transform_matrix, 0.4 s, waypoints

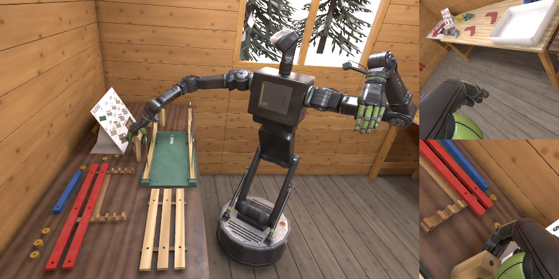R 535 -562 114, -1 0 -100, 84 -54 0, 36, tips 15 21 124, 23 72 125, 6 72 125, -10 40 66, -21 39 59. L 360 399 489, 1 0 -100, -99 -17 -1, 96, tips 15 12 123, 21 -106 124, 4 -106 125, -13 -107 122, -28 -104 102. Base. Camera 1340 408 831, -74 -47 -48, -56 82 7
right matrix: 0.538 0.843 -0.006 0.535 0.843 -0.538 -0.002 -0.562 -0.005 -0.004 -1.000 0.114; gripper: 0.036; thumb: 0.015 0.021 0.124; index: 0.023 0.072 0.125; middle: 0.006 0.072 0.125; ring: -0.010 0.040 0.066; little: -0.021 0.039 0.059
left matrix: 0.171 -0.985 0.009 0.360 -0.985 -0.171 0.001 0.399 0.000 -0.010 -1.000 0.489; gripper: 0.096; thumb: 0.015 0.012 0.123; index: 0.021 -0.106 0.124; middle: 0.004 -0.106 0.125; ring: -0.013 -0.107 0.122; little: -0.028 -0.104 0.102
base: 0.000 0.000 0.000

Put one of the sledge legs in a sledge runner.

right matrix: 0.538 0.843 -0.005 0.535 0.843 -0.538 -0.003 -0.562 -0.005 -0.003 -1.000 0.114; gripper: 0.026; thumb: 0.015 0.027 0.124; index: 0.023 0.068 0.125; middle: 0.006 0.067 0.125; little: -0.021 0.039 0.060
left matrix: 0.171 -0.985 0.010 0.360 -0.985 -0.171 0.001 0.399 0.000 -0.010 -1.000 0.489
